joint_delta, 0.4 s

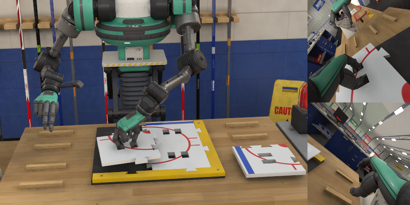R joints -6 35 -2 115 7 -38 25, 522 -312 151, 51 -8 -86, 86 4 50, 67, tips 15 6 124, 24 88 125, 6 88 125, -10 40 66, -21 39 59. L joints 46 4 -42 58 61 -69 -56, 526 -48 69, 0 -2 -100, -13 99 -2, 16, tips 15 -32 123, 23 -63 125, 6 -64 124, -10 -42 56, -22 -41 51. Torso joints 347. Base. Camera 1963 -50 785, -93 6 -36, 7 100 -2

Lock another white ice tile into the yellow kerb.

R499500500501500500500501t500500500i500500500m500500500r500500499l500500500 L542446497382534493387485t503474489i498514495m499511495r500500500l501500501 B500500500
